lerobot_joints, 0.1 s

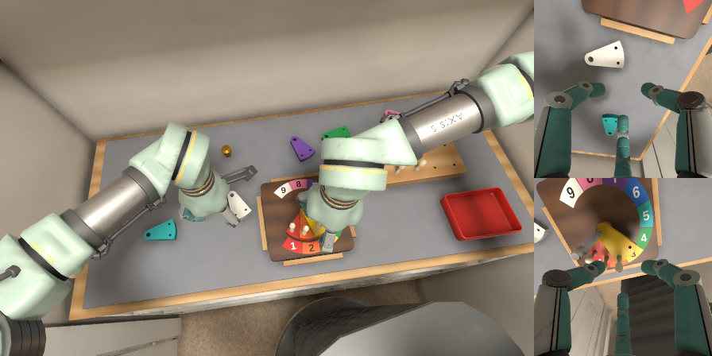R joints 111 11 -106 107 -97 86 31, 408 19 139, -2 2 -100, -82 -57 0, 55, tips 0 -35 147, 31 18 147, -31 18 146. L joints 109 40 -113 99 -104 92 -120, 512 223 118, 0 0 -100, -84 -54 0, 55, tips 0 36 146, 31 -18 146, -31 -18 146. Torso joints 299. Base. Camera 284 151 683, 43 -9 -90, -30 -95 -5
{"right_j1.pos": 111.1, "right_j2.pos": 11.0, "right_j3.pos": -105.5, "right_j4.pos": 107.3, "right_j5.pos": -97.1, "right_j6.pos": 85.9, "right_j7.pos": 31.3, "right_grip.pos": 39, "right_thumb_x.pos": 0.0, "right_thumb_y.pos": -35.3, "right_thumb_z.pos": 147.0, "right_index_x.pos": 31.3, "right_index_y.pos": 17.9, "right_index_z.pos": 146.9, "right_middle_x.pos": -30.8, "right_middle_y.pos": 17.7, "right_middle_z.pos": 146.5, "left_j1.pos": 109.4, "left_j2.pos": 39.5, "left_j3.pos": -113.4, "left_j4.pos": 99.0, "left_j5.pos": -104.5, "left_j6.pos": 92.3, "left_j7.pos": -119.6, "left_grip.pos": 39, "left_thumb_x.pos": 0.0, "left_thumb_y.pos": 35.8, "left_thumb_z.pos": 146.3, "left_index_x.pos": 30.7, "left_index_y.pos": -17.6, "left_index_z.pos": 146.3, "left_middle_x.pos": -30.8, "left_middle_y.pos": -17.8, "left_middle_z.pos": 146.4, "t1.pos": 299.3, "forward.pos": 0.0, "left.pos": 0.0, "turn_left.pos": 0.0}

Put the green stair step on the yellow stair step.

{"right_j1.pos": 113.0, "right_j2.pos": 18.6, "right_j3.pos": -106.0, "right_j4.pos": 113.9, "right_j5.pos": -97.1, "right_j6.pos": 86.6, "right_j7.pos": 32.7, "right_grip.pos": 39, "right_thumb_x.pos": 0.0, "right_thumb_y.pos": -35.3, "right_thumb_z.pos": 147.0, "right_index_x.pos": 31.1, "right_index_y.pos": 18.0, "right_index_z.pos": 147.0, "right_middle_x.pos": -30.5, "right_middle_y.pos": 17.6, "right_middle_z.pos": 146.4, "left_j1.pos": 109.3, "left_j2.pos": 39.4, "left_j3.pos": -113.4, "left_j4.pos": 99.0, "left_j5.pos": -104.5, "left_j6.pos": 92.3, "left_j7.pos": -119.6, "left_grip.pos": 39, "left_thumb_x.pos": 0.0, "left_thumb_y.pos": 35.2, "left_thumb_z.pos": 146.2, "left_index_x.pos": 30.6, "left_index_y.pos": -17.4, "left_index_z.pos": 146.3, "left_middle_x.pos": -30.2, "left_middle_y.pos": -17.5, "left_middle_z.pos": 146.3, "t1.pos": 299.3, "forward.pos": 0.1, "left.pos": 0.2, "turn_left.pos": 0.0}
